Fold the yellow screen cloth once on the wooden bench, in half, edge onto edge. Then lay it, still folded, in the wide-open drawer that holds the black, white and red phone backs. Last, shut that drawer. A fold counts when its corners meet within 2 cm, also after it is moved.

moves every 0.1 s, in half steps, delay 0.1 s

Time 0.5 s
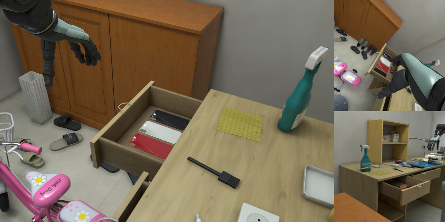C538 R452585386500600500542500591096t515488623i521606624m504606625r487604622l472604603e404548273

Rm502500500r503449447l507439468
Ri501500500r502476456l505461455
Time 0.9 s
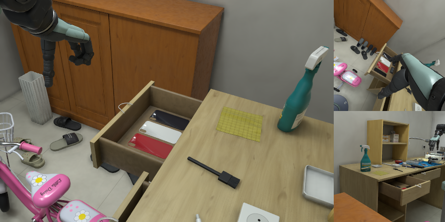C538 R452585386500600500542500591096t515488623i523605624m506606625r490540574l479538577e404548273

Rt500501500m500499500r500500498
R512506503502504500500r500501496l501500497
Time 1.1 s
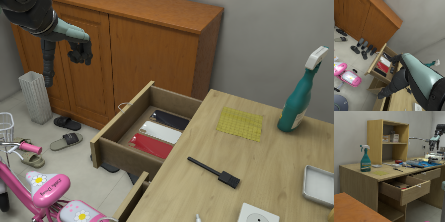C538 R453585386500600500542500591096t515488623i524605624m506606625r490539570l478539562e404548273

R529512510502510500500i500498501
R558526520506520502500t500502501i500497501m500497500r500500498
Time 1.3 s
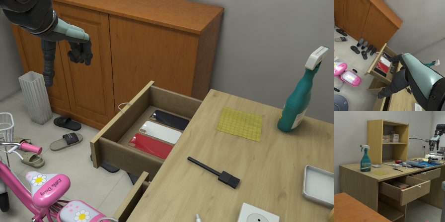C538 R453585386500600500543500590096t515489623i524605624m506606625r490540568l479539560e404547274

R584538530508530501500t500503501i500497501m500499500r500500499
R609548535510538503500t500506501
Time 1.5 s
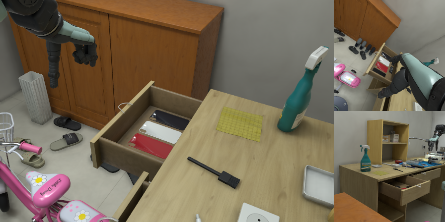C538 R456586387500600501546499589096t515489623i524604625m506605625r490540567l479539560e403547276

R619552540510542503500t500510502i500497501m500498501r500500498l500500498
R623554542512544503500t500503500i500496500m500495500r500500499l500500499
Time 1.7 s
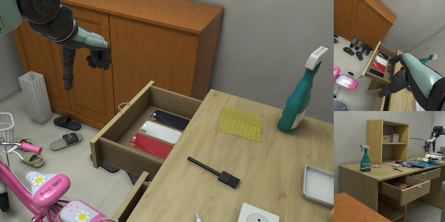C538 R466591391499600504557497582095t515494624i524602625m506604625r490540566l479539560e400543287

R625556544512544501500t500502500
R625554542512546501500t500501499i500498499m500496499r500500501l500500501
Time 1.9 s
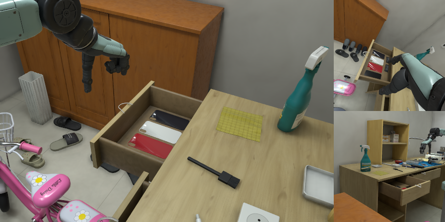C538 R476595394498600508566496575088t515497625i524598626m506601626r490540565l479539559e397541299

R627552541512546499500t500499500i500499500m501500500
R627554541512546499500t500505500i500498500m500497500r500501500l501500500
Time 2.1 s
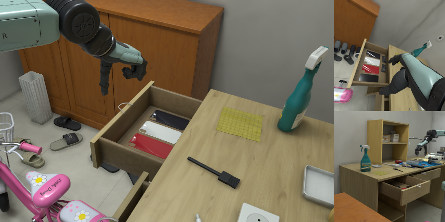C538 R483599397498599510573494568086t515497625i524598626m506599625r490540566l479539559e395540307

R629556541514546501500t500504500i500495500m500495500l501500500
R627558543514544501500i500496500
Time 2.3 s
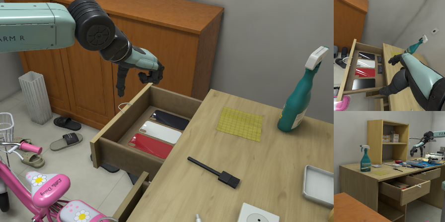C538 R494602400500599513581492558085t515497625i523597626m506599625r490540566l479539559e392542325

R627558541514544503500t500503500i500496500m500495500
R625558544512544501500t500504500i500496500m500495500
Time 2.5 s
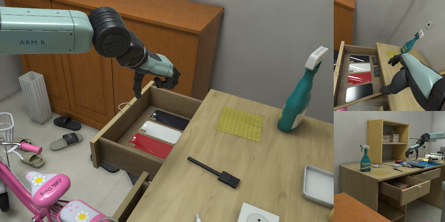C538 R506608405501598518589491544077t515502624i523593626m506594625r490541566l479539559e397547345

R625558544512544503500t500505500i500496500m500495500
R623558544512544501500i500496500m500495500
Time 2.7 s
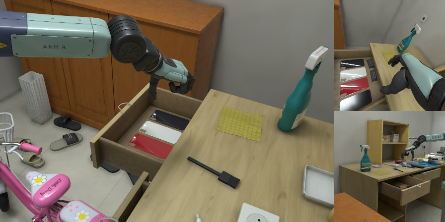C538 R514611407503598520593490536073t515503625i523591626m506592625r490541566l479539559e400550350

R623558544512546503500t499500500i500501500m500499500e576594615
R623558544512546501500t500504500i500498500m500498500l500500499e579604607
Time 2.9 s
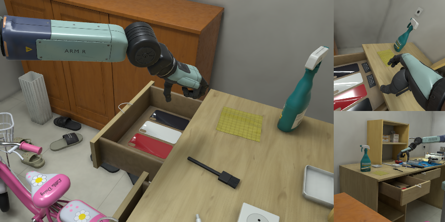C538 R527617412505597523597490521067t515506624i523588626m506588625r490541566l479539559e409560364

R623556544512546501500i500496500m500495500l499500500e587612598
R619554542512544501500i500496500e590614580
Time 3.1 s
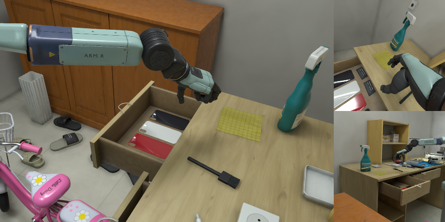C538 R534620414506597525599491511067t515506625i523589626m506588625r490541566l479539559e412564369

R611550539512542501500t500504500i500496500m500495500l500500501e589612564
R603546535512542501500t500504500i500496500m500495500e587610548
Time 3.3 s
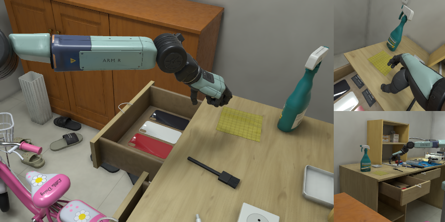C538 R547626419510596528599491495060t515510624i523585626m506584625r490541566l478539559e423578378

R595544534512542501500t500504500i500496500m500495500e589610534
R582538530512538501500t500504500i500495500m500495500
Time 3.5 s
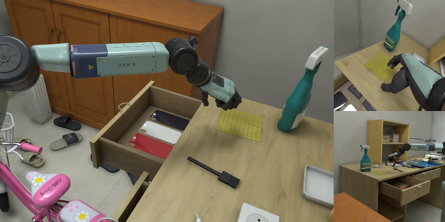C538 R553628421512595529599492486056t515512625i523584626m506582625r490541566l479539560e427582380

R568532525510532501500t500504500i500495500
R545522517506522502500t500501500i500499500m500499500
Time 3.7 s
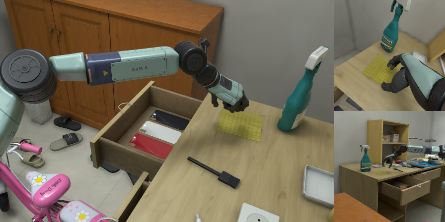C538 R560632424515594530597493475051t515514624i523581626m506579625r490541566l479539560e434591383

Rt500506499i500497499m500497499r500500498l500500498
Rt500502500i500498500m500499500r500499500l500500499
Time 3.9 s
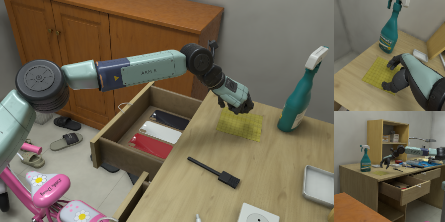C538 R565634425517593531594494467047t515516625i523578626m506577625r490541566l479539560e440596383

Rt500506500i500496500m500497500r500500499l500500498
Rt500498500i501500500m500501500r500500501l500500501
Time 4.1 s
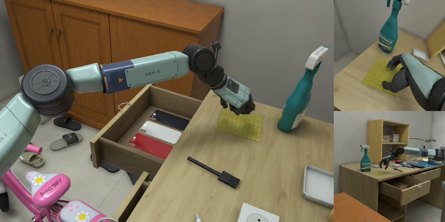C538 R566635426517593531594494465043t515519624i523577625m506576625r490541565l478539558e441598382

Rm500501500r500500501
R502502500i500501500
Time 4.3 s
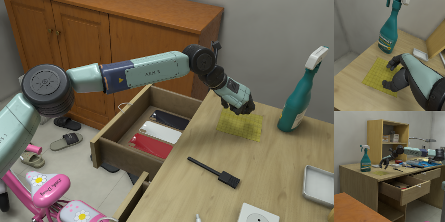C538 R566634426517593531594494465042t515519624i524576625m506575625r490540565l478539559e441598382

R510510499
R520522497
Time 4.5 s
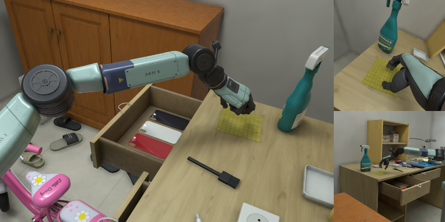C538 R566634426517593531594494465044t515517624i524577625m506576625r490540566l478539559e441598382

R532538496498500502500
R538550493496500502500
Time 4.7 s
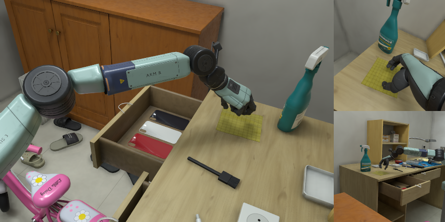C538 R567636425517593531594494465045t515517624i524577625m506576625r490540566l478539559e442599382

R536552494
R526546496
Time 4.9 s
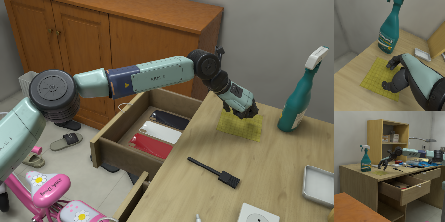C538 R571640425516594530594495465045t515517624i524577625m506576625r490540566l478539559e448603380

R514536499498500500500
R506528500
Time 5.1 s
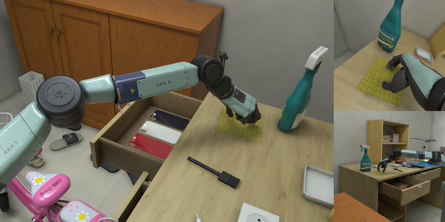C538 R573644425516594530594495466045t515517624i524577625m506576625r490540566l478539559e449605380

R502518500
hold
